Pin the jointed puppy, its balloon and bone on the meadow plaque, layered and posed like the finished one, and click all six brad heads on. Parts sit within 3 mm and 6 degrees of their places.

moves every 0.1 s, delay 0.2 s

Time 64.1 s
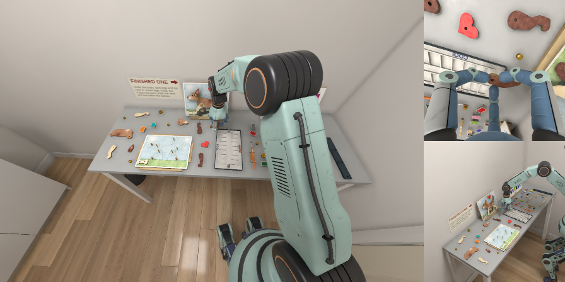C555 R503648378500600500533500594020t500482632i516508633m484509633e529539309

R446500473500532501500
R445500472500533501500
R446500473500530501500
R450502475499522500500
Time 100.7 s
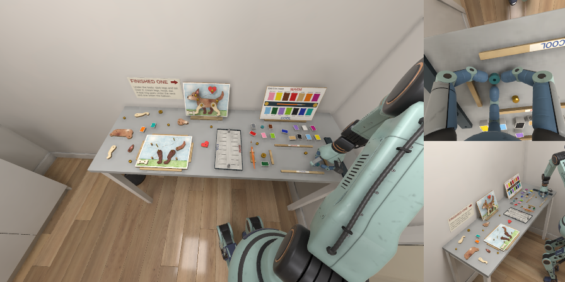C555 R632666332500600500427500568026t500479632i518511632m482510632e590535297

Rt500504500i496498500m504498500
Ri496498500m504498500
Rt500503500i496498500m504497500
Rt500499500i499499499m501499499
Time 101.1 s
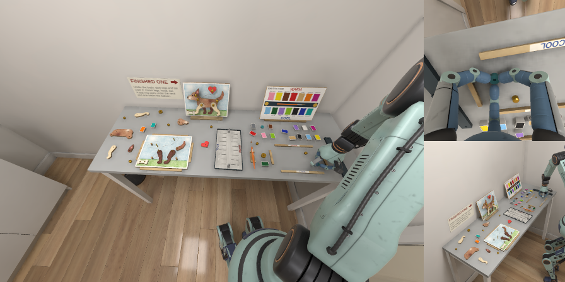C555 R632666332500600500427500568016t500484632i514508632m486508632e590535297

Rt500501498i497498497m503498497
hold
Rt500502499i497499498m503499498
hold
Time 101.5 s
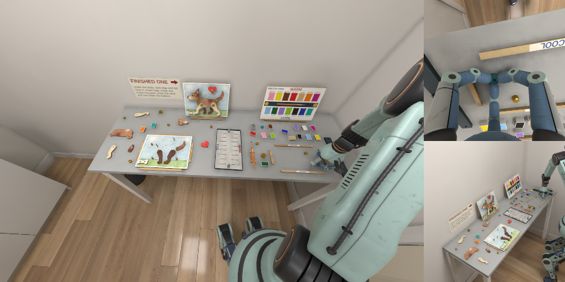C555 R632665332500600500427500568014t500485632i513507633m487507633e590534297

hold
R500494500
R500487500
R499475500
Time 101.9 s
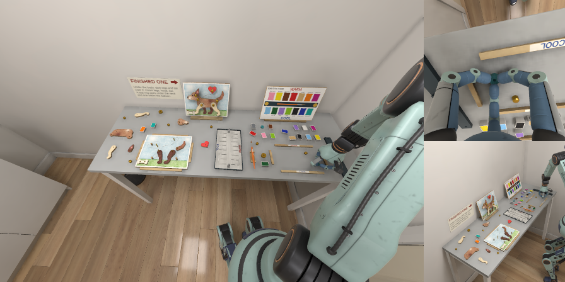C555 R632666332500600500427500568014t500485632i513507632m487507633e590535297

R496467500
R484468501
R468475504
R452486506500499500500
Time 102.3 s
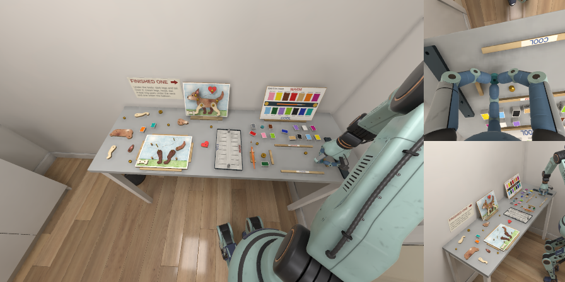C555 R631656332500600500427500568014t500485632i513507632m487507633e586529293

R442496507500498500500
R436500507500498500500
R436501507500497500500
R435501507500497501500
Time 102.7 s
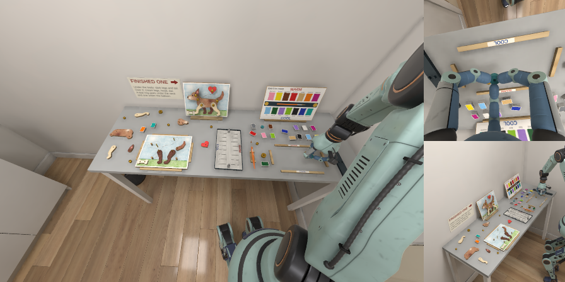C555 R612649334500600500426500567014t500485632i513507632m487507633e573521289

R436500507500497501500
R436500508500497501500
R437500508499497501500
R435500508500497501500
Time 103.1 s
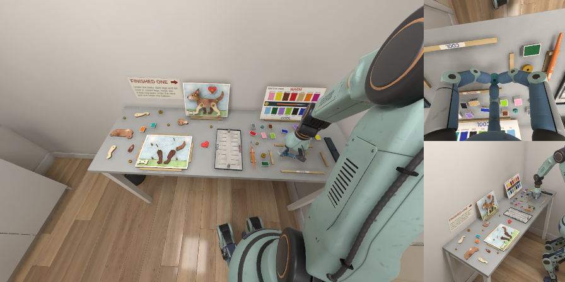C555 R584649338501600500423501564014t500485632i513507632m487507633e560518287

R435501508500497501500
R436501508500498501500
R436500508500498501500
R436500508500497502500
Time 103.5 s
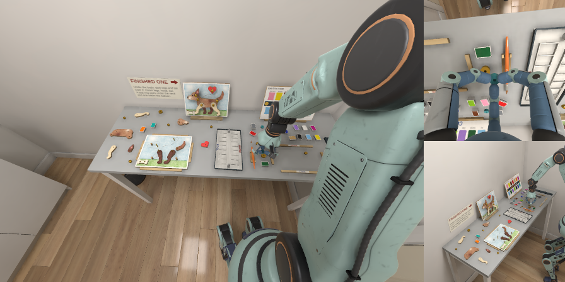C555 R556649341501600500420501560014t500485632i513507632m487507633e550517287

R436500508500497502500
R436500509500497501500
R436501509500497501500
R436501509500497501500
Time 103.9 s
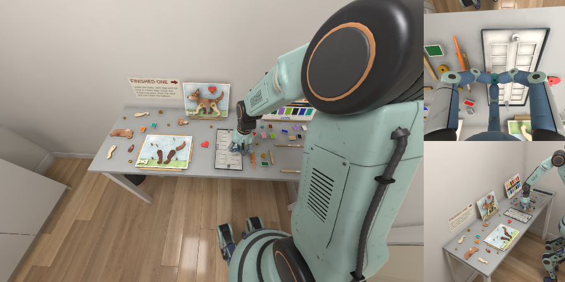C555 R528649344501600500418500557014t500485632i513507632m487507633e541519288

R436500509500497501500
R436500509500497501500
R435501508500497501500
R436501508500498501500
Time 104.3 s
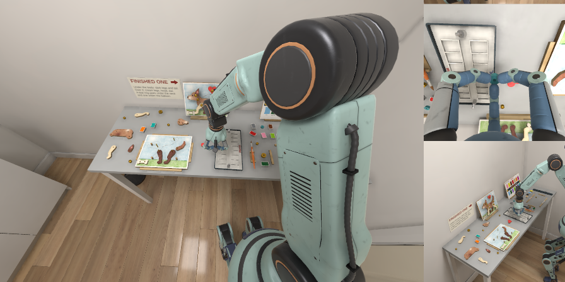C555 R500649347501600500415501553014t500485632i513507632m487507633e529524292

R437500508500498501500
R436500508500497501500
R437500509500497501500
R436500509500497501500
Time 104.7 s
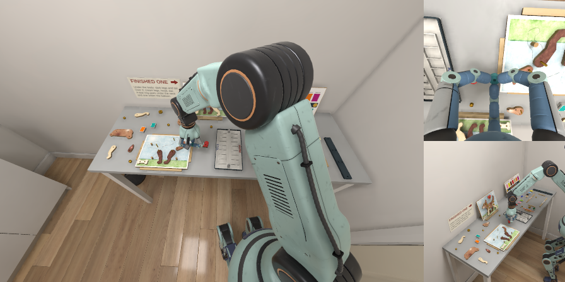C555 R471649350501600500414501550014t500485632i513507632m487507633e516533297

R437501508
R441501507501499501500
R447502507i498498499
R462504505
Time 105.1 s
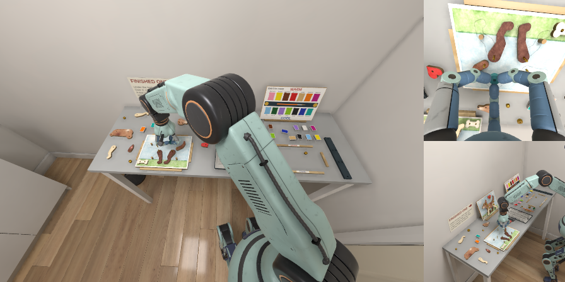C555 R444649353501600499412501547014t500485632i513507632m487507633e501547300

R479507503
R491505502
hold
hold
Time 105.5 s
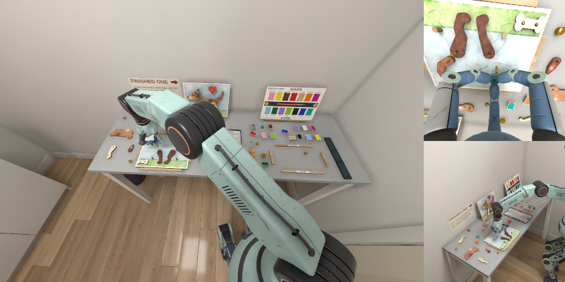C555 R427650355501600500411501547014t500485632i513507633m487507633e490562301

hold
R500505500
R500511500
R500510500
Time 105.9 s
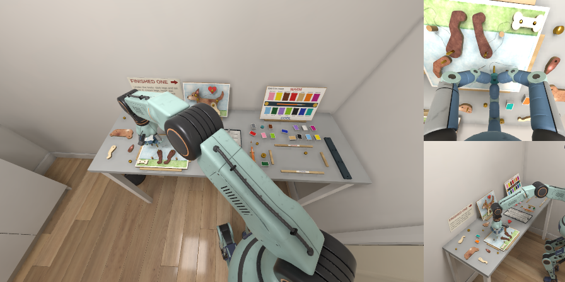C555 R426651355500600500411500546014t500485632i513507633m487507633e490563301

R500506500
R500504500
R500505500
R500506500
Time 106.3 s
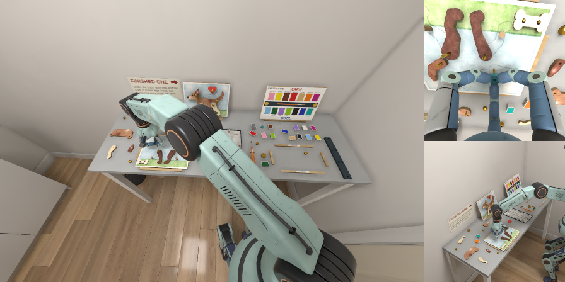C555 R426655355500600500411500546014t500485632i513507633m487507633e489565302

R500508500
R500510500
R500512500
R500511500
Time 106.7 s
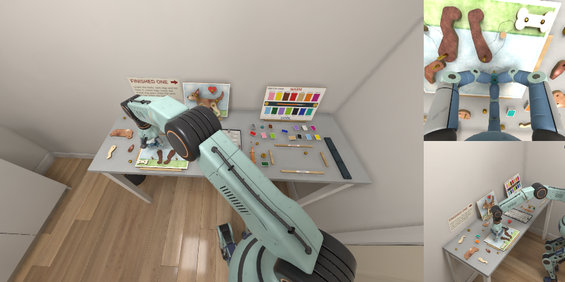C555 R426657355500600500411500546014t500485632i513507633m487507633e489566302

R500509500
R500505500
hold
hold
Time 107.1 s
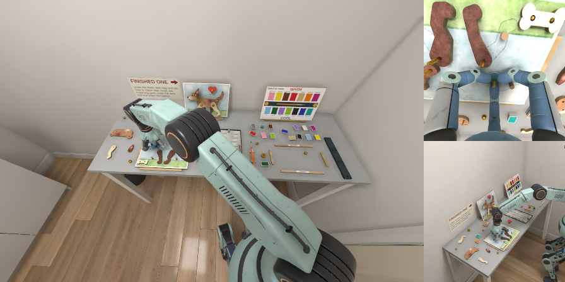C555 R426662355500600500411500546014t500485632i513507633m487507633e489568303

Ri498499498m502499499
Rt500501500i499500500m501500500
Rt500499500i501501500m499501500
Rt500496500i503502500m497502500
Rt500494500i505503500m495503500
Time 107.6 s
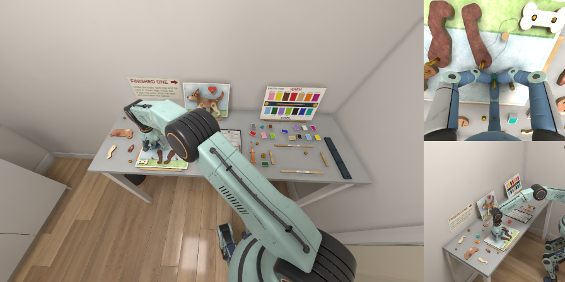C555 R426662355500600500411500546014t500485632i513507633m487507633e489568303

hold
hold
hold
hold
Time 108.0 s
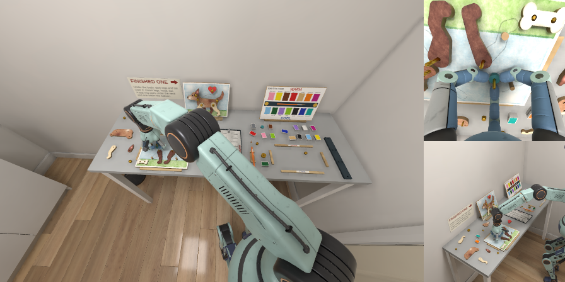C555 R426662355500600500411500546023t500480633i517509633m483510633e489568303

hold
R500492500t500489501i510506500m490505500
R500482500t500486506i520512513m480511513
R501471500t500479513m481511513
R505464502t500485512
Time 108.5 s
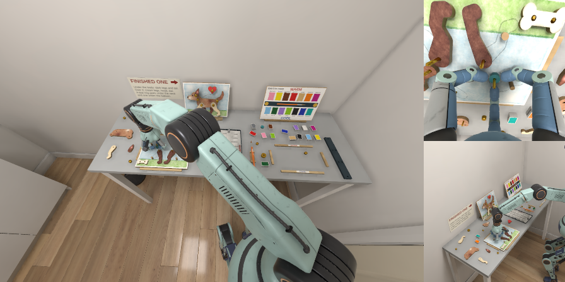C555 R426661355500600500411500546028t500478633i519511633m481511633e489567302

R519469506i505503504m494503504
R534479510500499500500
R548490514t500499500
R556497516499499499500t500498500
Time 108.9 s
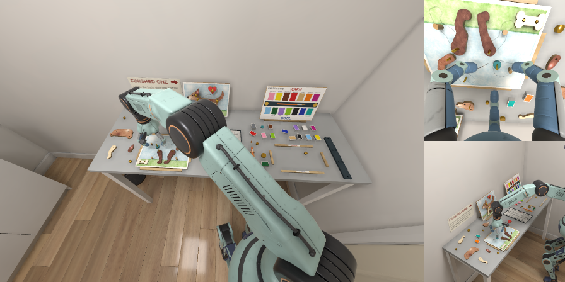C555 R430648357500600500411500546071t500457646i538522646m462522646e493559301

R559499517499498499500
R560500518
R560500518500499500500
R560500518
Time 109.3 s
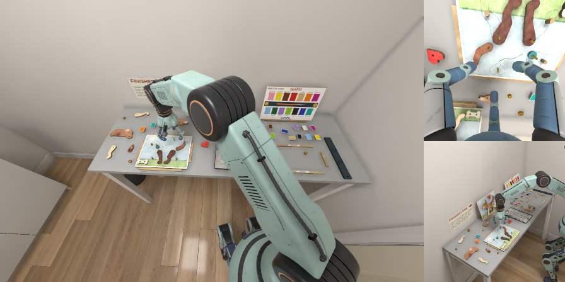C555 R452645363500600500410500544074t500455647i539522647m461522647e506547303

R560500518500498499500
R559500518
R560500518500499499500
R560499518500499500500
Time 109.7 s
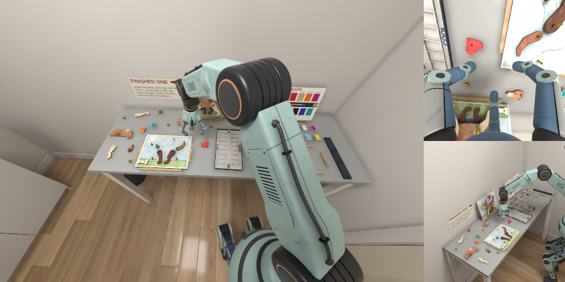C555 R479645372500600500409500542074t500455647i539522647m461522647e519540306

R560500518500498500500
R559500518
R560500519500499499500
R560500518500498499500
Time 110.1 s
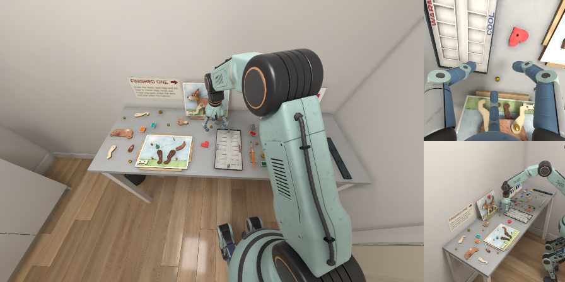C555 R505645380499600500408499540074t500455647i539522647m461522647e530538308

R559500518
R560500518501499499500
R560500519501499499500
R559500518500499500500
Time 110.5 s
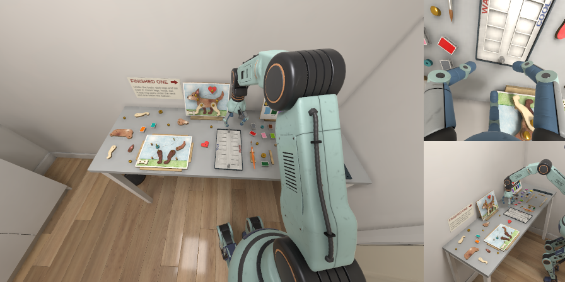C555 R531645388499600499408500538074t500455647i539522647m461522647e542540312

R553504516500499500500
R544508513
R528514509
R512518504
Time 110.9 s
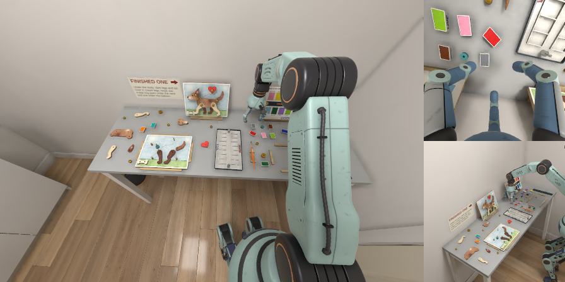C555 R557646395499600500407499537074t500455647i539522647m461522647e553545317

R503512501
hold
hold
R500510500502500506500
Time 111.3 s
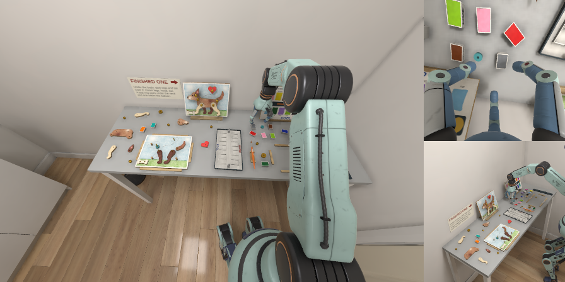C555 R565652398500600500407500536074t500455647i539522647m460522647e557550320

R501520500504500511500
R502519500504500508500
R501512500
R499507500
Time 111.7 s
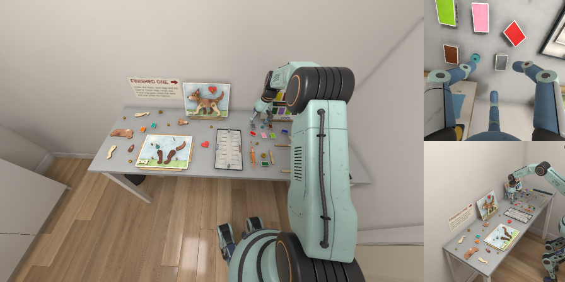C555 R564656398492600503407491536074t500455647i539522647m460522647e559551320

R499506500
hold
hold
hold
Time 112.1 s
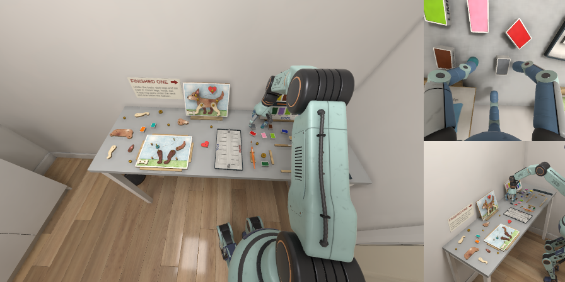C555 R565660398489599505408488536074t500455647i539522647m461522647e560552321

hold
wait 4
R498500502
R495500505
R493500508
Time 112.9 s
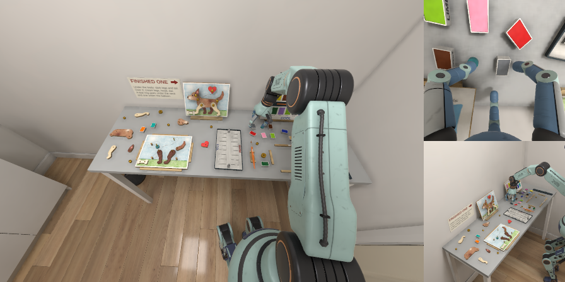C555 R564660398489599504408488536074t500455647i539522647m461522647e560552321

R492500510
R493500509
R496501505
hold
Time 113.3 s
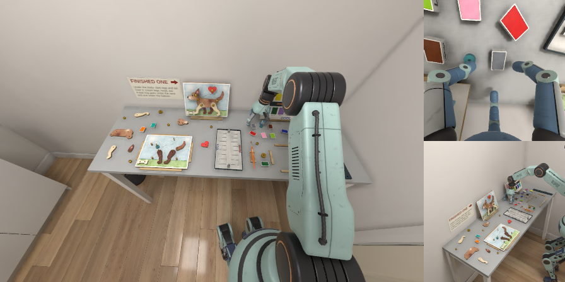C555 R561660402489599504408488536074t500455647i539522647m461522647e559555323

R499500500
hold
hold
hold
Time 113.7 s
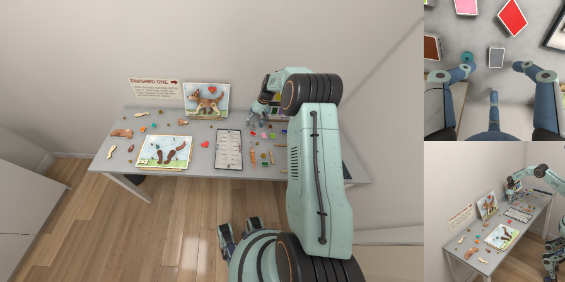C555 R560660402489599504408489536074t500455647i539522647m461522647e558556323

hold
R501496500
R500490500
R500484500499500497500
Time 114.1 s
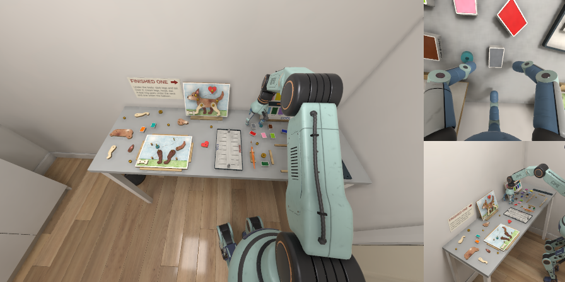C555 R560660402489599504408488536074t500455647i539522647m461522647e558556323

R499480500497500494500
R499478501497500493500
R500481501497500493500
R500488500
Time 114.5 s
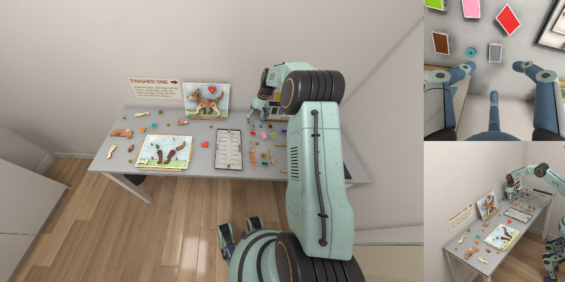C555 R560653402495600502407495536074t500455647i539522647m461522647e557554322

hold
hold
hold
R502503497
R504506494500499500500
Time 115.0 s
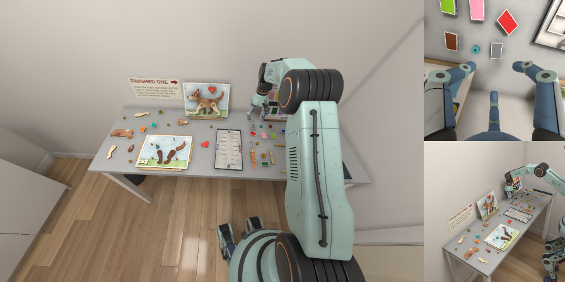C555 R561648402500600500407500536074t500455647i539522647m461522647e555553322

R505508493
R505507494
R503504496
hold
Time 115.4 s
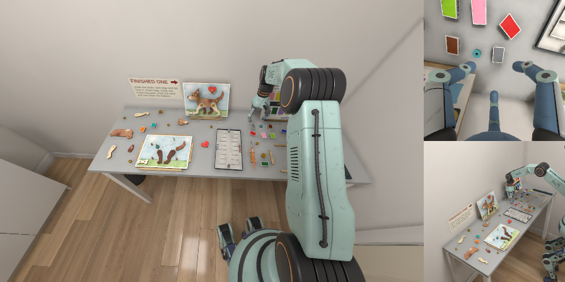C555 R562650401500600500407500536074t500455647i539522647m461522647e555552321

hold
hold
R501510500502500506500
R501519500504500511500
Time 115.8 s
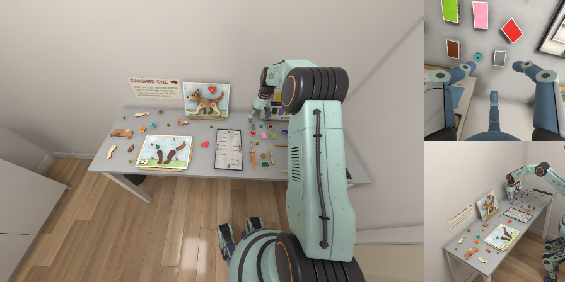C555 R563652399500600500407500536074t500455647i539522647m461522647e556551321

R502518500503500508500
R501513500
R500509500501500501500
R500505500
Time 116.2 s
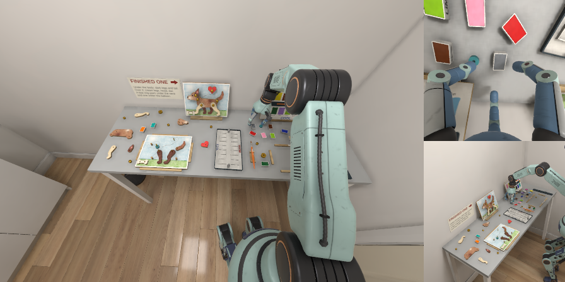C555 R563658400489599504407489535074t500455647i539522647m461522647e559553321

R500502500
R500501500
hold
hold
hold
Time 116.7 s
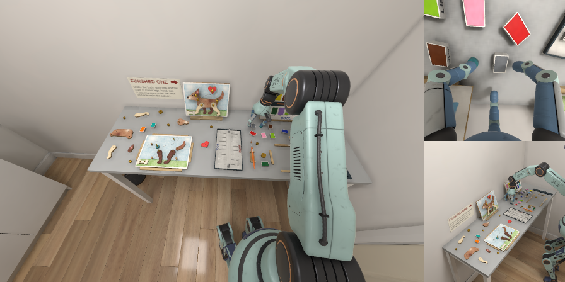C555 R563660400489599504407488535074t500455647i539522647m461522647e559554322

R499501501
R497501504
R495500506
R494500507
R494501506
hold
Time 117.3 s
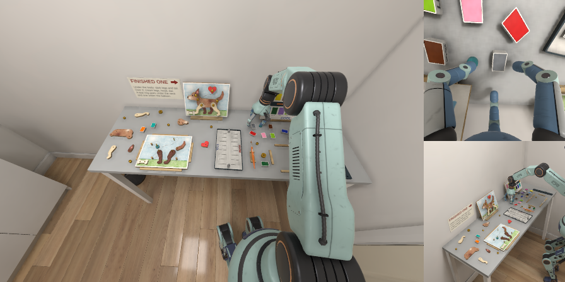C555 R562660401489599504407488535074t500455647i539522647m461522647e559555323

hold
hold
R500496500
R500490501500500500500
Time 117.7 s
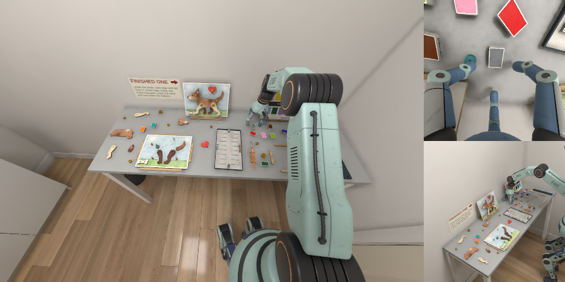C555 R560660402489599504407488535074t500455647i539522647m461522647e558556323

R500484501499500497500
R499480500498500494500
R499478500497500493500
R500480500497500493500
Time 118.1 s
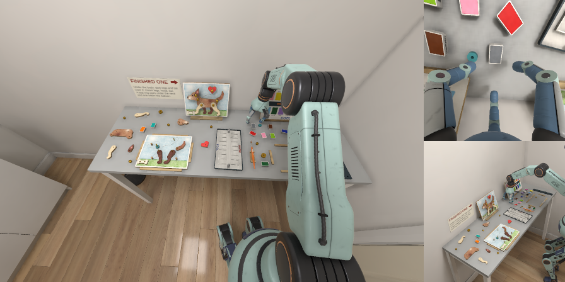C555 R560655402492600503407491535074t500455647i539522647m461522647e557554322

R500488500498500495500
hold
hold
hold
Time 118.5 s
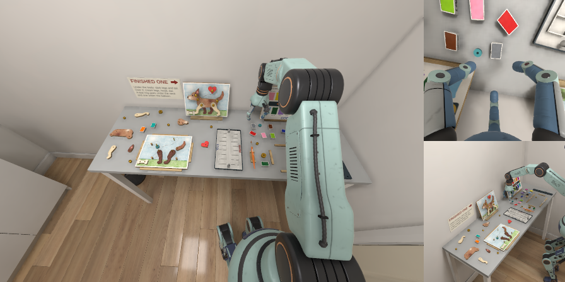C555 R560648402500600500407500536074t500455647i539522647m461522647e555552321

R504503498500493500500t500508494i490494487m511494488
R509506496500486500500t500512489m511494487
R513508494500480500500t500512487i490494488m510494488
R514508493500475500500t500511491i491495495m509495494
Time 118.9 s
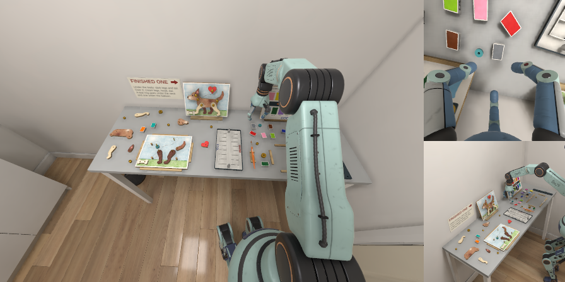C555 R562649402500600500404500529062t500459644i533519642m467519642e555552321

R514508493500473500500i491495498m509495498
R514509493500473500500i492495499m509495499
R514509494500477500500t500503499m505497499
R512507495500482500500t500505500
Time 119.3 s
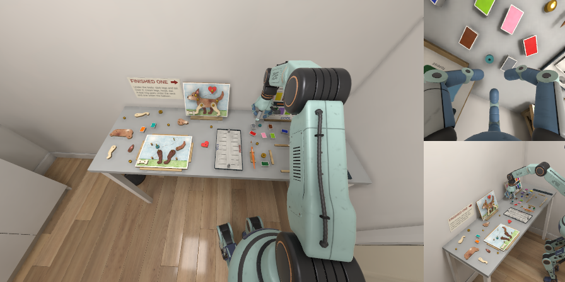C555 R568653399500600500400500492036t500472633i522513633m478513633e558552321

R507504496500490500500t500506500m501500500
Rt500504499i497499498m503499498
R500500500t500502500i499500500m501500500
Rt500501498i496498498m504498498
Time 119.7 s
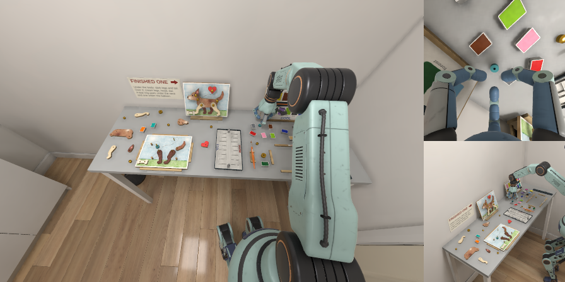C555 R572655397500600500404500471028t500478633i519510633m481511632e560551321

R500502500t500499500i500500501m499500500
R500513500t500500501i501501501m499500501
R500524500t500500501i502501501
R500525501m499501501
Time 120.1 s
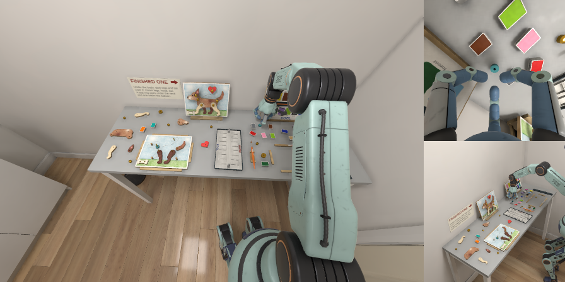C555 R572656397500600500404500471024t500478632i516510632m483510631e560552321

R500517501
R500509500
hold
hold
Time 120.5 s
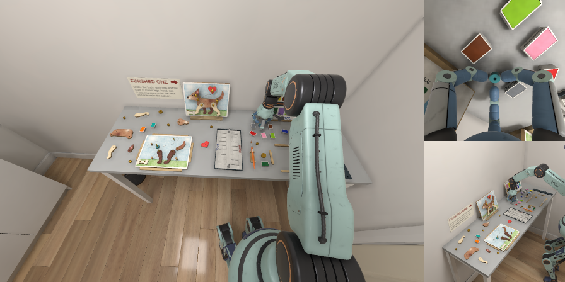C555 R572665397500600500404500471026t500479633i518510633m482510632e560557323

R500500500
Rt500505500i496498500m504497500
hold
Rt500505500i496497500m504497500
Rt500504500i496497500m504498500
Rt500504500i496497500m504498500
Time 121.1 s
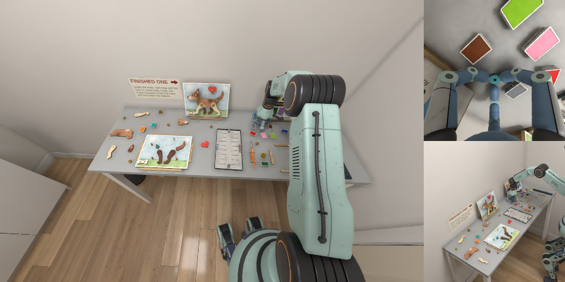C555 R572666397500600500404500471020t500482633i516509633m484509633e560557323

Rt500504500i495498500m504498500
Rt500500499i499500499m501499499
Rt500501498i497498497m504498497
hold
